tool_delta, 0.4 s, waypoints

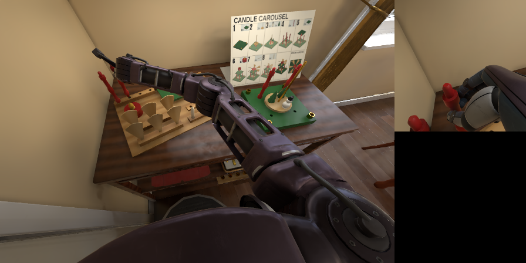R -324 324 493, -79 58 20, 24 0 97, 10, tips 13 26 105, 20 49 106, 6 50 105, -9 34 51, -18 33 46. Base. Camera 483, 0 84 54, 100 0 0

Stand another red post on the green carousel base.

R466537374509499498490t500506499i499496499m500498499r500500500l500500500 B500500500
